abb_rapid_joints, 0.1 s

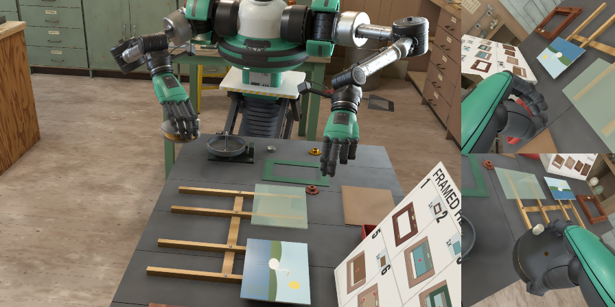R joints 72 37 -50 94 72 -77 -5, 571 -96 133, -2 -2 -100, 64 77 -3, 92, tips 9 19 127, 21 126 111, 3 126 114, -13 123 111, -29 118 91. L joints 112 60 -111 92 62 -43 48, 655 309 118, 18 2 -98, -98 -1 -18, 2, tips 16 -40 123, 23 -56 125, 6 -57 124, -10 -40 65, -21 -39 59. Torso joints 218. Base. Camera 1649 354 644, -86 -24 -45, -28 96 3
T_ROB_R: MoveAbsJ [71.5,37.2,-50.4,93.9,71.7,-76.9,-5.3], vmax, fine, tool0;
T_ROB_R: g_MoveTo 91.9;
T_ROB_R: Set_thumb [8.7,19.4,126.5];
T_ROB_R: Set_index [21.5,126.2,111.4];
T_ROB_R: Set_middle [3.3,126.4,114.0];
T_ROB_R: Set_ring [-12.6,122.8,111.5];
T_ROB_R: Set_little [-28.9,118.2,91.0];
T_ROB_L: MoveAbsJ [112.0,59.8,-110.8,92.1,61.6,-43.4,48.4], vmax, fine, tool0;
T_ROB_L: g_MoveTo 2.0;
T_ROB_L: Set_thumb [15.5,-39.9,123.1];
T_ROB_L: Set_index [23.4,-56.4,124.6];
T_ROB_L: Set_middle [6.2,-57.3,124.4];
T_ROB_L: Set_ring [-9.9,-40.2,65.3];
T_ROB_L: Set_little [-21.4,-39.2,59.1];
Set_torso [218.4];
Set_base [0.0,0.0,0.0];

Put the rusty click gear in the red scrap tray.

T_ROB_R: MoveAbsJ [71.5,37.2,-50.4,94.0,71.8,-76.9,-5.3], vmax, fine, tool0;
T_ROB_R: g_MoveTo 77.0;
T_ROB_R: Set_thumb [9.9,35.3,125.3];
T_ROB_R: Set_index [20.7,120.1,114.9];
T_ROB_R: Set_middle [4.1,121.8,115.9];
T_ROB_R: Set_ring [-12.6,121.9,111.3];
T_ROB_L: MoveAbsJ [112.0,59.7,-110.8,92.2,61.5,-43.4,48.5], vmax, fine, tool0;
T_ROB_L: g_MoveTo 0.0;
T_ROB_L: Set_thumb [15.5,-43.9,122.1];
T_ROB_L: Set_index [23.4,-54.4,124.6];
T_ROB_L: Set_middle [6.2,-55.3,124.4];
T_ROB_L: Set_ring [-9.9,-40.2,64.2];
T_ROB_L: Set_little [-21.4,-39.2,58.1];
